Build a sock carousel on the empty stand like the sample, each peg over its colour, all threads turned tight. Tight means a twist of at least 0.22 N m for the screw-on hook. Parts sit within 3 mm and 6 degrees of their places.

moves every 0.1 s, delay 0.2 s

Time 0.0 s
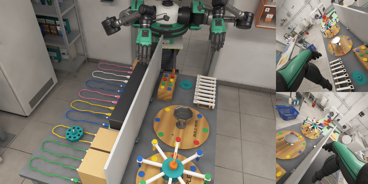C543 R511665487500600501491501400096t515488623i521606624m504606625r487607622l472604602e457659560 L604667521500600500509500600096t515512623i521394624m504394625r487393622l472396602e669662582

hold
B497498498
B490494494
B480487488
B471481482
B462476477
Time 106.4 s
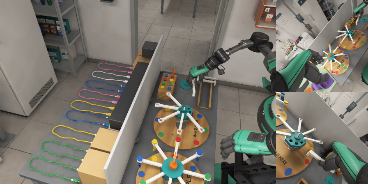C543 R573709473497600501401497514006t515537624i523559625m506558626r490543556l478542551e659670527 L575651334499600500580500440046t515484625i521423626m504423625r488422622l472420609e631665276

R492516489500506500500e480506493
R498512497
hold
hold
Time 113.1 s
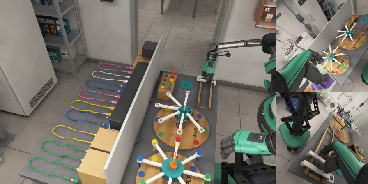C543 R619749536500600500472500404021t515529625i523565625m506565625r490541566l479539559e691670526 L575652333500600500580500440046t515484625i521423626m504423625r488422622l472420609e631665276

Rt500506500i500494500m500495500
Rt500503500m500495500
Rt501505498i500498499m500498499
Rt502514495i499495497m500495497r500500498l500500499
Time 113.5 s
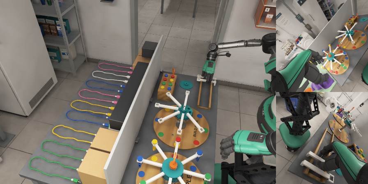C543 R619749537500600500472500404010t515535625i523559626m506560626r490541566l479539559e691670526 L575652334500600500580500440046t515484625i521423626m504423625r488422622l472420609e631665276

Rt503522491i498491496m500492495r500500497l500500497
R500494500t503523491i498489496m500490495
R500482499t502522491i498488496m499490495r500500497l501500497
R496470494500503500500r500500497
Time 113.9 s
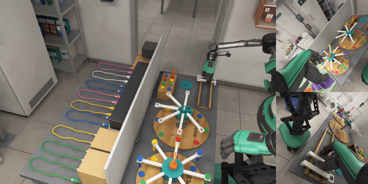C543 R619749537500600500472500404007t515536624i524558625m506559625r490541564l479539558e691670526 L575652334500600500580500440046t515484625i521423626m504423625r488422622l472420609e631665276

R488462486500508500500l501501498
R479460476499516500500r500500497l500500498
R472462469499526501500
R469467465499533501500r500501497l500500498
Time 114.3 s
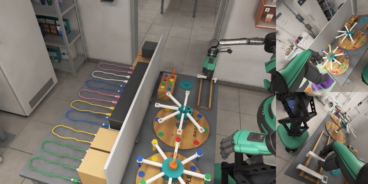C543 R617739534500600501467501406006t515537624i524558626m506559625r490541561l479540555e694668525 L575652334500600500580500440046t515484625i521423626m504423625r488422622l472420609e631665276

R469472464499535501500e515498495
R471475465499536501500e512499495
R472478467499537501500r500501498l500501499e507499497
R473480468500537501500
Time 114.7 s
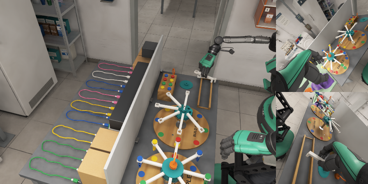C543 R605725520500600500431500427006t515537624i524558626m506559625r490541558l479540553e700666523 L575652333500600500580500440046t515484625i521423626m504423625r488422622l472420609e631665276

R473480469500536501500
R475480469499536501500
R477481468499537502500
R481484465500537502500
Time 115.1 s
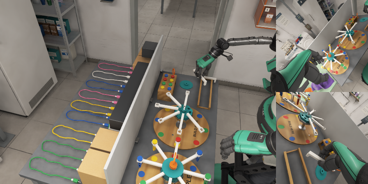C543 R594716507500600501404500471006t515537624i524558626m506559625r490542556l478541551e701666523 L575652334500600500580500440046t515484625i521423626m504423625r488422622l472420609e631665276

R486490461500537501500
R489495457499537501500
R490499454499538501500e421509503
R489500451500538501500e406508493
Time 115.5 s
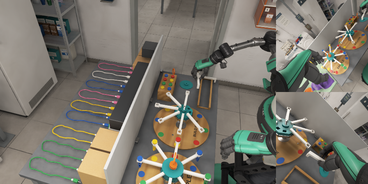C543 R586710492499600501402499522006t515537624i524558626m506559625r490542556l478541551e687668527 L575651334500600500580500440046t515484625i521423626m504423625r488422622l472420609e631665276

R489500447500537500500e397506478
R489503445500534499500e402497466
R490506447500529499500e417475457
R492510459501521499500e443465462
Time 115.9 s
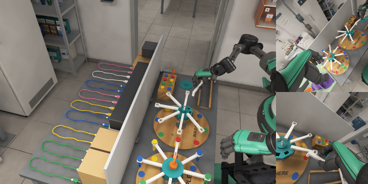C543 R582709472497600501427497568006t515537624i524558626m506559625r490542556l478541551e651671524 L575651334499600500580500440046t515484625i521423626m504423625r488422622l472420609e631665276

R496515476501512500500e469475475
R500514490500506500500e487489488
R501508498
hold
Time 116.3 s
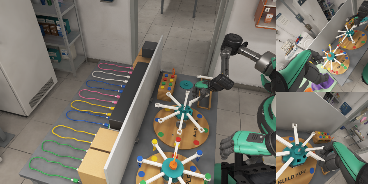C543 R579713455498600504451496587006t515537624i524558626m506559625r490542556l478541551e626662510 L575652333500600500580500439046t515484625i521423626m504423625r488422622l472420609e631665276

hold
hold
R499501500e500498500
R498503501e500493499
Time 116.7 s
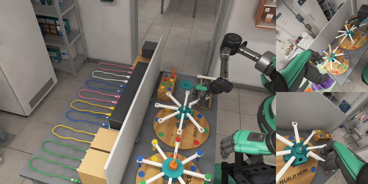C543 R579715455498600503453496588006t515537624i524558626m506559625r490542556l478541551e625661509 L575652334500600500580500439046t515484625i521423626m504423625r488422622l472420609e631665276

R498503501e500492499
R499503500e500493499
R500506500e500496500
R500508500e499496498
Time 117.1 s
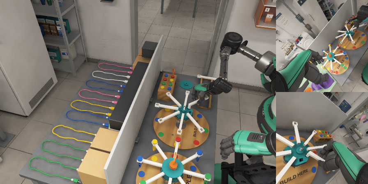C543 R578716455499600503453496588006t515537624i524558626m506559625r490542556l478541551e625659509 L575652334500600500580500440046t515484625i521423626m504423625r488422622l472420609e631665276

R500505500
hold
hold
hold
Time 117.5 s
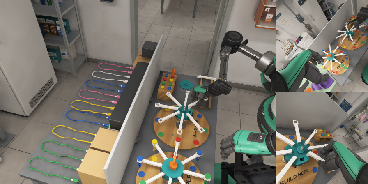C543 R578719455499600504453496588006t515537624i524558626m506559625r490542556l478541551e624657508 L575651333500600500580500440046t515484625i521423626m504423625r488422622l472420609e631665276

R500504500e500497500
R500507500499499501500e501497500
R500509500i498487495r499501499l500501499e500495498
R501508500500500501500e500496500
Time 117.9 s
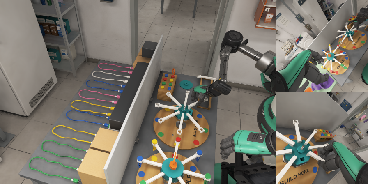C543 R578720455498600503453496588006t515537624i524558626m506559625r490542556l478541551e624657508 L575652334500600500580500440046t515484625i521423626m504423625r488422622l472420609e631665276

Re499498499
hold
hold
hold
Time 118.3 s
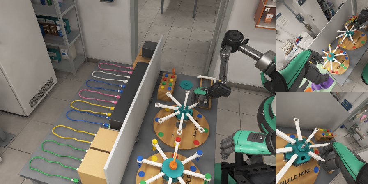C543 R578723455497600503453496588006t515537624i524558625m506559625r490543555l478542551e624656508 L575652334500600500580500440046t515484625i521423626m504423625r488422622l472420609e631665276

R500500500t501511497i498494498m500495498
Rt501500500i500499500m500499500
Rt500499500i500501500m500501500
Rt500499500i500502500m500502500
Rt500499500i500502500m500503500
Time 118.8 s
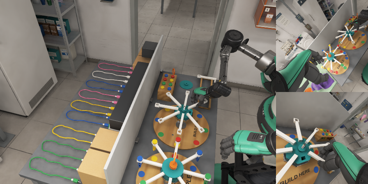C543 R578723455497600503453496588008t515536625i524558626m506559625r490543555l478542551e624656508 L575652334500600500580500440046t515484625i521423626m504423625r488422622l472420609e631665276

Rt500498500i500503500m500503500
Rt500495500i500505500m500504500r500499504l500499503
hold
Ri500502500r500498507l501498506
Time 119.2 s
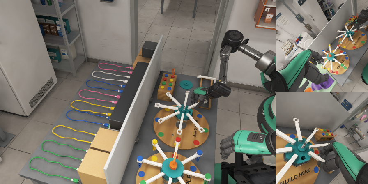C543 R578723455497600503453496588013t515534625i524561626m506562625r490543555l478542551e624656508 L575652333500600500580500440046t515484625i521423626m504423625r488422622l472420609e631665276

Rr500499504l501499503
R500494501r500500502l500500503e502493501
R501484504r500500502l500500502e507481501
R504479515500496500500e521479512
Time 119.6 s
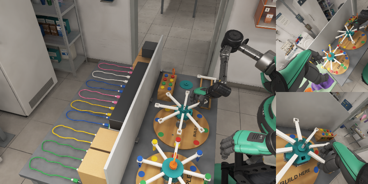C543 R578723455497600503453496588020t515529625i524565626m506565625r490541562l478540556e624656508 L575652333500600500580500440046t515484625i521423626m504423625r488422622l472420609e631665276

R507480532500488500500r500500502e543489529
R510487547500479500500r500500502l501500501e567503543
R512494557500471500500e588517544
R512498558500467499500e599532537
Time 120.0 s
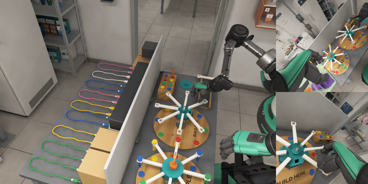C543 R579716461497600503446496584020t515529625i524565626m506565625r490541564l478540558e633649513 L575652333500600500580500439046t515484625i521423626m504423625r488422622l472420609e631665276

R513501554500465499500r500499501l500499501e599541521
R512502551501465499500
R511505548501464500500
R512509545500464500500
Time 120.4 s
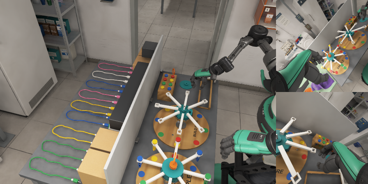C543 R584714484498600500415498553020t515529625i524565626m506565625r490541566l479540559e671660528 L575651334500600500580500440046t515484625i521423626m504423625r488422622l472420609e631665276

R515512542500464500500
R519514539501464500500
R523515537501464500500e523514490
R525515535501464500500
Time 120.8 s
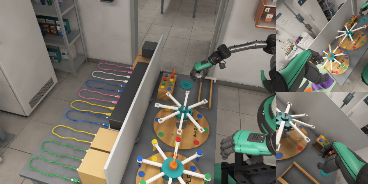C543 R589718502499600499400499504020t515529625i524565626m506565625r490540566l478539560e696672524 L575652333500600500580500440046t515484625i521423626m504423625r488422622l472420609e631665276

R526515534501464500500
R527516534501464500500
R528515535501463500500
R530517537501463500500
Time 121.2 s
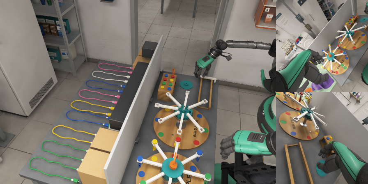C543 R599724517500600499410499456020t515529625i524565626m506565625r490540566l478539560e703676521 L575652333500600500580500440046t515484625i521423626m504423625r488422622l472420609e631665276

R532519539501464499500
R532521538501467499500
R530521535501472499500
R523521528501480499500
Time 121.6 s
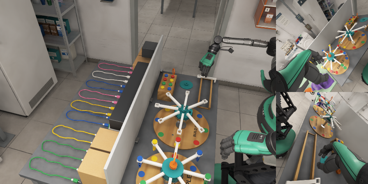C543 R612731533499600499444499417020t515529625i524565626m506565625r490540566l478539560e699674523 L575652334500600500580500439046t515484625i521423626m504423625r488422622l472420609e631665276

R514520518501488499500
R507515509
hold
R501501500501499500500
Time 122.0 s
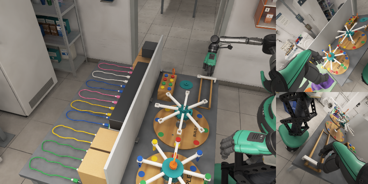C543 R621740545500600499470499405020t515529625i524565626m506565625r490540566l478539560e692671526 L575652334500600500580500440046t515484625i521423626m504423625r488422622l472420609e631665276

hold
hold
R499506500
R499513500
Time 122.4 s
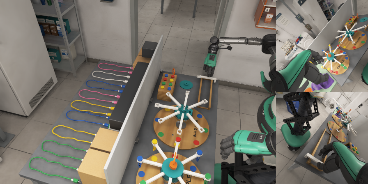C543 R622742546500600500472500404020t515529625i524565626m506565625r490540566l478539560e691671526 L575652333500600500580500440046t515484625i521423626m504423625r488422622l472420609e631665276

R499518500
R500518500
R500511500
R500504499
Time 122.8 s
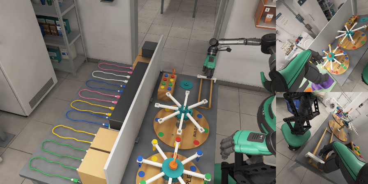C543 R622746546500600500472500404020t515529625i524565626m506565625r490540566l478539560e689671526 L575652334500600500580500440046t515484625i521423626m504423625r488422622l472420609e631665276

hold
hold
Rt500503500i500496500m500497500
Rt500506500i500494500m500495500
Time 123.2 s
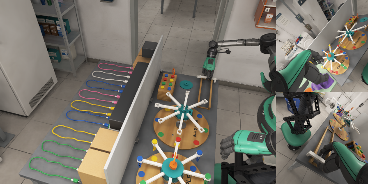C543 R622749545500600500472500404020t515529625i524565626m506565625r490540566l478539560e688671527 L575652334500600500580500440046t515484625i521423626m504423625r488422622l472420609e631665276

Ri500494500m500495500
Rt500505500i500493500m500495500
Rt500505500i500493500m500495500
Rt500500499i499499499m500497499
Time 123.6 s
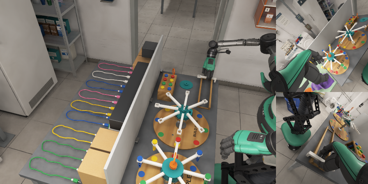C543 R622749545500600500472500404011t515534625i524559626m506560625r490540566l478539560e688671526 L575652334500600500580500440046t515484625i521423626m504423625r488422622l472420609e631665276

Rt501510497i498495498m500497498r500500499l501500499
Rt502519493i498491496m500494496r500500497l501500497
R500498501t503526490i498488495m500491495
R500488500t503524490r500500497l501500497
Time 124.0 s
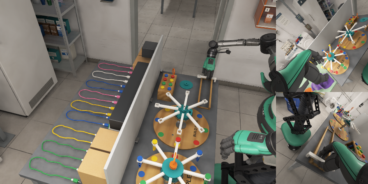C543 R622749545500600500472500404008t515534625i524557626m506558625r490540566l479539559e688671526 L575652334500600500580500440046t515484625i521423626m504423625r488422622l472420609e631665276

R499476498t503523491i497488495m499490495r500500497l501501497
R493466489500505500500
R486462478500512500500m499489495r500500497l500500498
R479463468500522500500t504523491r500501497l500500498
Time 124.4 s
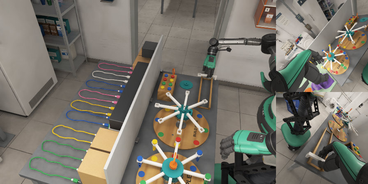C543 R621743545500600500471500404006t514536624i524557626m506558625r490540561l479539555e690671526 L575652334500600500580500440046t515484625i521423626m504423625r488422622l472420609e631665276

R475467462499530500500
R474472460499535500500
R475477461499536501500r500501498l500501499
R476481464499536501500
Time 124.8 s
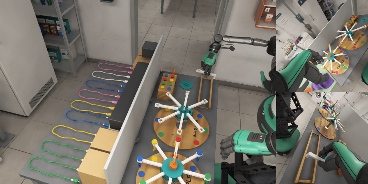C543 R612728531500600500441500419006t514536624i524557626m507558625r490540558l479540553e699673523 L575652334500600500580500440046t515484625i521423626m504423625r488422622l472420609e631665276

R477482466499537501500
R478483467499537501500r500501499l500501499
R479484467499536501500
R479484468499536501500
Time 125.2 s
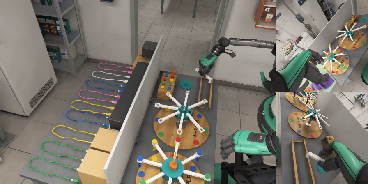C543 R603720516500600501409500459006t515536624i524557626m507558625r490541557l478541552e707674520 L575652334500600500580500440046t515484625i521423626m504423625r488422622l472420609e631665276

R479484468499537501500r499501499
R480484469500537501500
R481485469500537501500
R484488467499537501500
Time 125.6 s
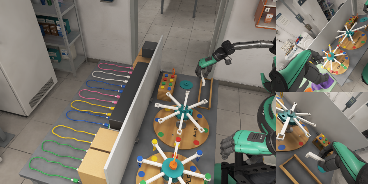C543 R593713501499600501401499515006t515536624i524557626m507558625r490542556l478541551e699670523 L575652334500600500580500440046t515484625i521423626m504423625r488422622l472420609e631665276

R487492464499537501500
R491496461500537500500e423479504 Le500501500
R492498460500536500500e415476495
R493499459500536500500e413477484
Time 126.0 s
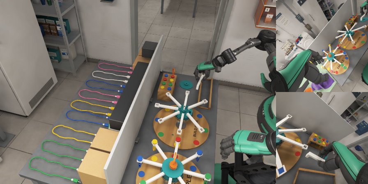C543 R588710489499600501418498558006t515536624i524557626m507558625r490543556l478541551e681666528 L575652334500600500580500440046t515484625i521423626m504423625r488422622l472420609e631665276

R493501457500537499500e413480472
R492500455500537499500e421472461
R492500453500536499500e431466452
R492501450500536499500e440467443
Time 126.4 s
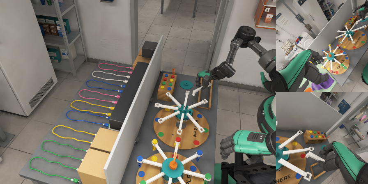C543 R585709472499600503457497590006t515536624i524557626m507558625r490543556l478541551e646657522 L575651334499600500580500440046t515484625i521423626m504423625r488422622l472420609e630665276

R492501447500536499500e450469438
R493504448499532499500e462472438
R493507453499526500500e474474441
R495512467499517500500e486476452
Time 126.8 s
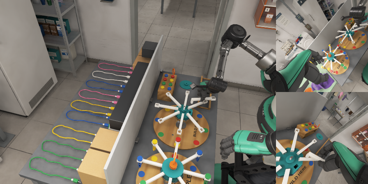C543 R582710449502600504512496599006t515536624i524557626m507558625r490543556l478541551e617641493 L575652333500600500580500440046t515484625i521423626m504423625r488422622l472420609e630665277

R497515482499509500500e495480465
R499510493e500487482
Rt505523491
hold
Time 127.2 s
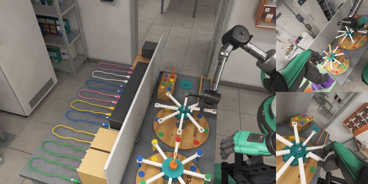C543 R580715439502600504529496596006t515536624i524557626m507558625r490543556l478541551e613634478 L575652333500600500580500440046t515484625i521423626m504423625r488422622l472420609e630665276

hold
R499502503499504500500e503493497
R498504505498507501500e505489494
R498503504e504491495
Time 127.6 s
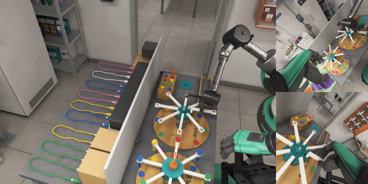C543 R580715439502600503529497596006t515536624i524557626m507558625r490543556l478541551e613633477 L575652334500600500580500439046t515484625i521423626m504423625r488422622l472420609e630665277

R500503502499502500500e501497498
R500505500e499499497
R500508500e498501496
R500506500
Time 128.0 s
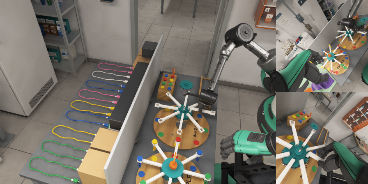C543 R580717441501600501535499593006t515536624i524557626m507558625r490543556l478541551e615629475 L575651333500600500580500440046t515484625i521423626m504423625r488422622l472420609e630665277

hold
hold
hold
R501503500500499501500
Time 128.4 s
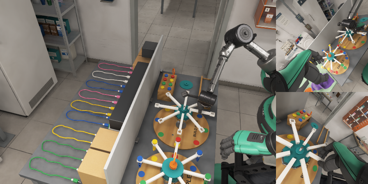C543 R580719441501600501535499593006t515536624i524557626m507558625r490543556l478541551e614630474 L575652333500600500580500440046t515484625i521423626m504423625r488422622l472420609e630665277

R500507500e500498496
R500509500e500497494
R500508500e500498495
hold
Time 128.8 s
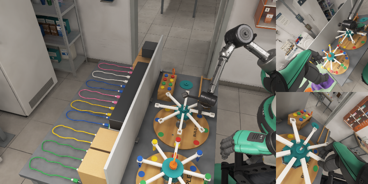C543 R580721441500600501535499594006t515536624i524557626m507558625r490543556l478541551e614630474 L575652334500600500580500440046t515484625i521423626m504423625r488422622l472420609e630665277

hold
hold
hold
Rt503518493i498491497m499492496
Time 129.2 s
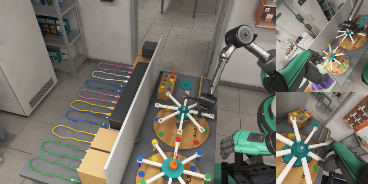C543 R580723441500600501535499594006t515536624i524557626m507558625r490543556l478541551e614629472 L575652334500600500580500439046t515484625i521423626m504423625r488422622l472420609e630666277

Rt501506498i499497499m500497499
Rt500499500i500501500m500501500
Rt500499500i500501500m500501500
Rt500499500i500502500m500502500
Rt500498500i500502500m500502500
R500500500t500495500i500507500m500505500r500499501l500499501
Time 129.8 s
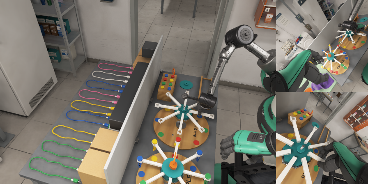C543 R580723441500600501535499594010t515533625i524558626m507560625r490543556l478541551e614629472 L575652333500600500580500440046t515484625i521423626m504423625r488422622l472420609e630666277

Rt500490500i500511500m500510500r501497503l501498503
Rt500488500i499513500m500512500r500498506l501498505
Rl500500504
Rr500500503l500500503
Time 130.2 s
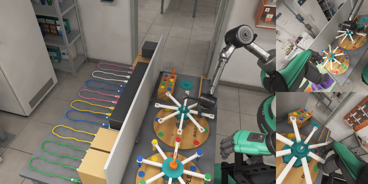C543 R580723441500600501535499594026t515527625i524567626m507567625r490540558l478540553e614629472 L575652333500600500580500440046t515484625i521423626m504423625r488422622l472420609e630666277

Rr500500502
Rr500500502l500500502
Rr500500502
R500498501r500500502l501500502
R500489502r500500502
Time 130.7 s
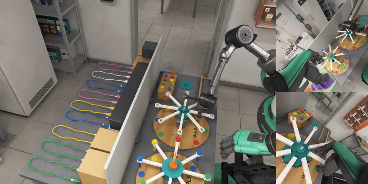C543 R580723441500600501535499594039t515520624i523574626m507574625r490540563l478540557e614629472 L575652333500600500580500440046t515484625i521423626m504423625r488422622l472420609e630666277

R500480507500499501500r500500502
R501478523499493501500
R502483540500485500500
R502491554500476500500e532487540
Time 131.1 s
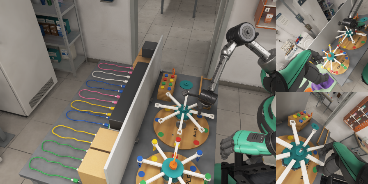C543 R580717443500600501533500594039t515520624i523574626m507574625r490540566l479539559e616627474 L575652333500600500580500440046t515484625i521423626m504423625r488422622l472420609e630666277

R501497561500470500500e539491547
R502499561500467500500e544507559
R502500557501465501500e549526568
R502501554501464501500e556541568
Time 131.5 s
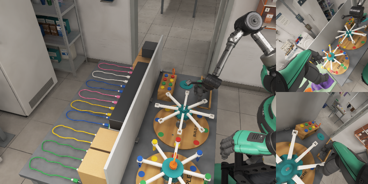C543 R580714468500600499492501600039t515520624i523574626m507574625r490540566l479540559e633624497 L575652333500600500580500439046t515484625i521423626m504423625r488422622l472420609e630665277

R501502553501464501500e564551561
R502507551501465501500e569560550
R502512550501465501500e572568537
R502517549501465501500e570566522
